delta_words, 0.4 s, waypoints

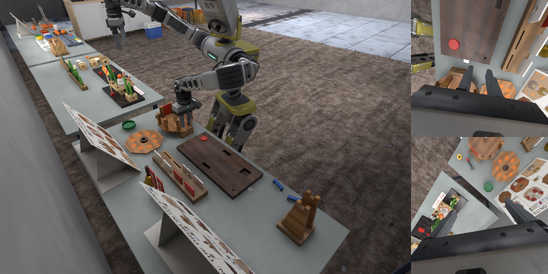R -421 328 1149, 0 100 0, 9 0 -100, 110. L -105 631 884, -1 100 1, -76 0 -65, 29. Base. Camera 800, -1 63 78, 100 1 0

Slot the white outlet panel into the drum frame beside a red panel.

R right 0 L right 7 down 25 near 158 tipnear 1
